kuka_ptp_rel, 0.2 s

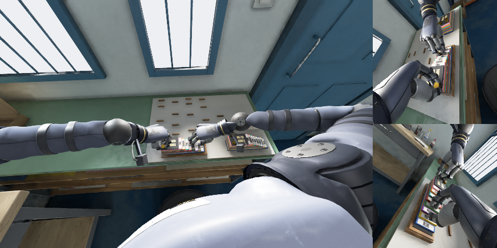R joints 27 81 -65 129 109 -19 -60, 336 -173 63, 12 32 -94, 31 89 34, 15, tips 15 32 124, 24 62 125, 6 62 125, -10 40 66, -21 39 59. L joints 89 31 -108 124 62 -42 27, 367 -24 104, 0 2 -100, -23 97 2, 9, tips 16 -34 124, 24 -58 125, 6 -59 125, -10 -40 60, -21 -40 54. Torso joints 697. Base. Head -23 55. Camera 116 -29 597, 53 -22 -82, -39 -92 0

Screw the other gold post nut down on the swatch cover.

R: PTP_REL {A1 0.00, A2 0.00, A3 0.03, A4 -0.03, A5 0.11, A6 -0.03, A7 -0.08}
R: GRIP(19.1)
L: PTP_REL {A1 3.42, A2 -1.65, A3 -2.96, A4 -4.88, A5 20.38, A6 4.96, A7 -26.98}
L: GRIP(0.0)
L: SET_middle({middle_x 0.5, middle_y 1.2, middle_z -0.6})
L: SET_ring({ring_x 0.1, ring_y -0.5, ring_z -1.3})
L: SET_little({little_x -0.4, little_y -0.2, little_z -1.0})
